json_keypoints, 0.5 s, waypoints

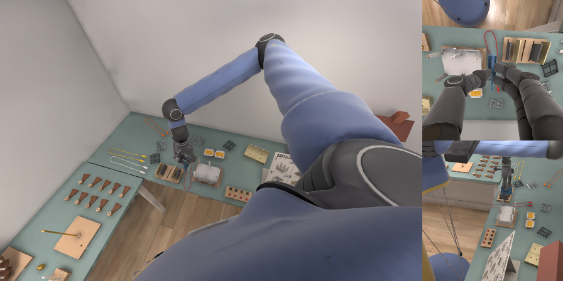R 567 -128 186, 2 1 -100, 72 70 2, 0, tips 0 -12 176, 15 10 178, -15 10 178. Base. Camera 123 -43 936, 53 -29 -79, -49 -87 0
{"arm": {"points": [565.6, -129.7, 306.3, 560.3, -135.1, 186.1, 574.6, -121.1, 186.5], "thumb": [0.0, -11.5, 176.0], "index": [15.2, 9.7, 177.9], "middle": [-15.2, 10.4, 177.8]}, "base": [0.0, 0.0, 0.000]}

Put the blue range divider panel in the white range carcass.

{"arm": {"points": [505.7, -226.0, 305.4, 501.0, -230.4, 185.2, 515.5, -216.6, 185.8], "thumb": [0.0, -0.8, 171.2], "index": [15.2, 1.4, 174.5], "middle": [-15.2, 2.8, 175.0]}}
